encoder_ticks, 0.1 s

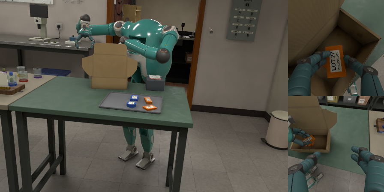R joints 54 73 -21 123 -95 72 -78, 477 -192 1061, 46 46 -76, 71 -71 0, 78, tips 0 -48 145, 12 47 147, -12 47 147. L joints 71 38 -58 120 -131 96 -16, 445 33 911, 42 -11 -90, -21 -98 2, 36, tips 0 27 145, 12 -21 145, -12 -31 147. Torso joints 470. Base. Camera 1744 1161 1334, -79 -52 -32, -57 82 7
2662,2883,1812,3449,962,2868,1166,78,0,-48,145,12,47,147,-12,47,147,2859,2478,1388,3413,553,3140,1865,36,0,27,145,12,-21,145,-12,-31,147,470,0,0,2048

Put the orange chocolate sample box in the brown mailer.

2661,2883,1813,3449,963,2867,1165,78,0,-48,145,12,47,147,-12,47,147,2879,2409,1326,3288,474,3122,1864,19,0,16,142,12,-18,144,-12,-16,143,470,0,0,2048
